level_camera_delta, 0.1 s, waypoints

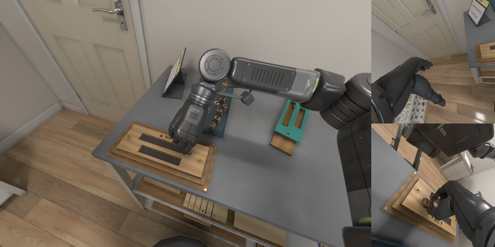R 16 357 227, -19 98 6, -32 0 -95, 7, tips 16 30 124, 16 60 125, 7 45 63, -11 43 56, -22 42 51. L -381 130 114, 0 100 0, 20 0 -98, 96, tips 15 12 123, 21 -106 124, 4 -106 125, -13 -107 122, -28 -104 102. Base. Head -12 35. Camera 406, 4 75 66, 100 -5 0

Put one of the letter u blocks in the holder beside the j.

R500507499500501500493t500513496i502487496m500500500r500500500l501499501 L501500500500500500500 B501500500 E501499
